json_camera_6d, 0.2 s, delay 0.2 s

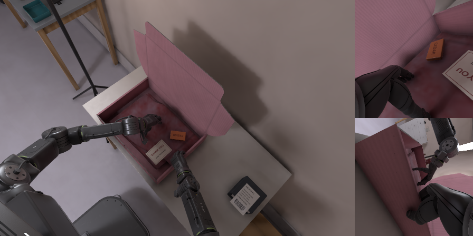R 16 190 1092, 27 -9 96, -67 -73 12, 6, tips 13 30 104, 18 47 106, 3 49 106, -10 51 102, -24 50 92. L -121 50 1173, -4 38 93, -73 62 -29, 81, tips 13 8 103, 18 -88 105, 3 -90 106, -11 -90 102, -23 -88 86. Base. Camera 1140, 6 -40 -92
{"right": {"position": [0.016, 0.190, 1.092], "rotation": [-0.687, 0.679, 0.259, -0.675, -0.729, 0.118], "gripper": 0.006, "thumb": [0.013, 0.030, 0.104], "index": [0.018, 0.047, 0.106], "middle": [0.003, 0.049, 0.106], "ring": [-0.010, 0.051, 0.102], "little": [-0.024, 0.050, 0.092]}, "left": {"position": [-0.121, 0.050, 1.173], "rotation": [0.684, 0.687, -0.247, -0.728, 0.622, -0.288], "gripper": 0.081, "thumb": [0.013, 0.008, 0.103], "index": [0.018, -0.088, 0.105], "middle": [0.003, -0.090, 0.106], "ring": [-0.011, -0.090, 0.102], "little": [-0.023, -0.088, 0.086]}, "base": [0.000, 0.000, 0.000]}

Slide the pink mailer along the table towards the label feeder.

{"right": {"position": [0.090, 0.252, 1.072], "rotation": [-0.696, 0.669, 0.260, -0.663, -0.738, 0.123], "gripper": 0.000, "thumb": [0.014, 0.040, 0.101], "index": [0.017, 0.040, 0.103], "middle": [0.004, 0.043, 0.104], "ring": [-0.010, 0.049, 0.101], "little": [-0.022, 0.048, 0.092]}, "left": {"position": [-0.047, 0.112, 1.154], "rotation": [0.677, 0.691, -0.253, -0.734, 0.612, -0.294], "gripper": 0.081, "thumb": [0.013, 0.006, 0.103], "index": [0.018, -0.089, 0.105], "middle": [0.004, -0.089, 0.106], "ring": [-0.011, -0.090, 0.102], "little": [-0.023, -0.088, 0.086]}, "base": [0.000, 0.000, 0.001]}
